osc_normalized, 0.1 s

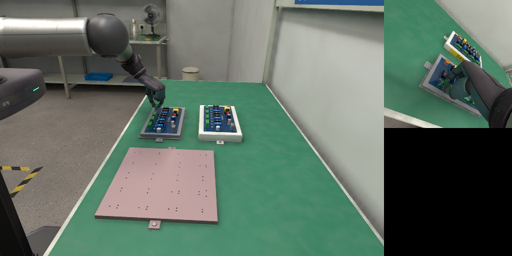R 451 381 39, 0 -1 -100, 100 -1 0, 0, tips 15 37 124, 16 59 125, 7 45 63, -10 43 55, -22 42 51. Base. Camera 646 -589 422, -4 89 -45, 100 6 2

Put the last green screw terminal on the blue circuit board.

[0.001, 0.002, -0.005, 0.000, 0.000, 0.000, 1.00, 0.000, 0.000, 0.000, 0.000, 0.000, 0.000, 0.000, 0.000, 0.000, 0.000, 0.000, 0.000, 0.000, 0.000, 0.000, 0.000, 0.000, 0.000]
